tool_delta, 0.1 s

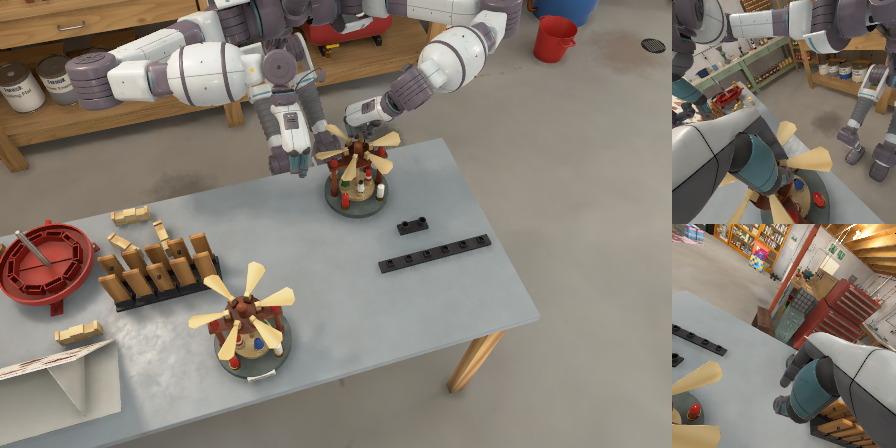R -90 1027 860, 1 100 -4, 15 -4 -99, 7, tips 21 39 154, 23 78 155, 9 54 93. L 75 1085 1024, 2 99 16, 100 -2 1, 0, tips 23 -46 153, 24 -71 155, 9 -56 79. Base. Camera 1299, 0 83 55, 100 0 0

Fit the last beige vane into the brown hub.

R500500500500500500499t500500500i499500499m500500500 L498501500501507503500t507467484i506533484m500500500 B500500500
